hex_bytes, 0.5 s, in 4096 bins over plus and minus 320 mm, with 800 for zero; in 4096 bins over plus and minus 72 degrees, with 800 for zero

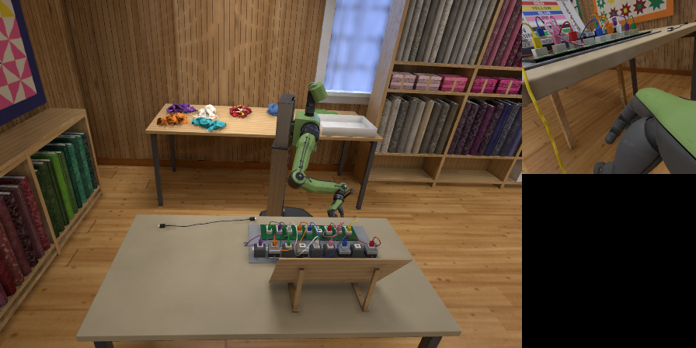R 506 1059 1432, 26 70 -66, -87 -13 -48, 15, tips 15 26 124, 15 68 126, 6 43 74, -10 40 66. Base. Camera 1801, 3 47 88, 100 -6 0

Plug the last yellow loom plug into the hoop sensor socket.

7BC7F3843800800800D75800800800800800800800800800800800800800800800
